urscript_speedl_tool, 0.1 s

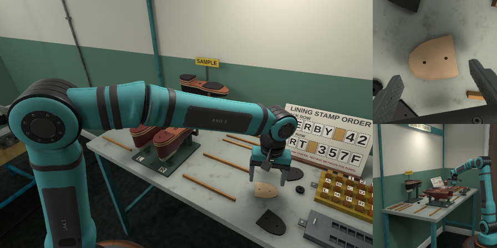R 229 552 514, 0 100 0, -96 0 27, 87. Camera 611, -4 52 85, 100 7 0

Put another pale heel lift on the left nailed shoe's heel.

speedl(in_tool([0.009, -0.011, 0.071, 0.00, 0.00, 0.00]), a=5)
rq_move(54)
